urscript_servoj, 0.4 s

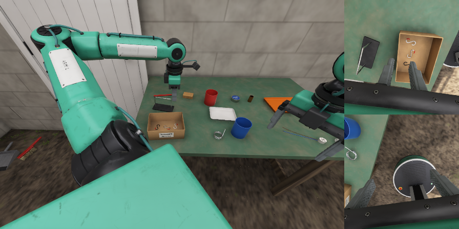R joints 107 7 -87 93 -72 94 -93, 492 90 258, 0 0 -100, 0 -100 0, 110. L joints 29 109 -28 121 105 -84 -11, 381 520 182, 0 1 -100, -54 -84 -1, 30. Torso joints 553. Camera 97 73 550, 38 63 -68, 85 -52 0
servoj([1.8749, 0.1237, -1.5159, 1.6224, -1.2644, 1.6438, -1.6230]) # right
rq_move(0) # right
servoj([0.5132, 1.8968, -0.4898, 2.1133, 1.8293, -1.4641, -0.1981]) # left
rq_move(186) # left
set_torso([0.553])

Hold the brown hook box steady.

servoj([1.8743, 0.1216, -1.5168, 1.6197, -1.2653, 1.6438, -1.6243]) # right
servoj([0.5908, 1.9940, -0.7838, 2.2832, 1.7394, -1.2335, -0.5775]) # left
